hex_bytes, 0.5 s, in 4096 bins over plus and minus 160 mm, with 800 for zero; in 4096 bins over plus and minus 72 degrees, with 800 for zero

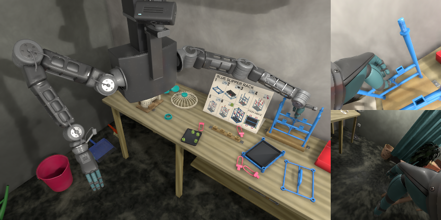R -337 829 565, 0 100 0, 54 0 -84, 96, tips 15 -12 123, 21 106 124, 4 106 125, -13 107 122. L 797 909 1025, 1 100 0, -63 0 -78, 16, tips 16 -33 123, 23 -65 125, 6 -64 124, -10 -40 65. Base. Camera 1078, -2 63 78, 100 3 0

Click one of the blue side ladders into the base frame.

8008008008008008000008008008008008008008008008008008008007FE7FD8E8800800800D187EE87F8288137DD8168007D581D80080181F800800800
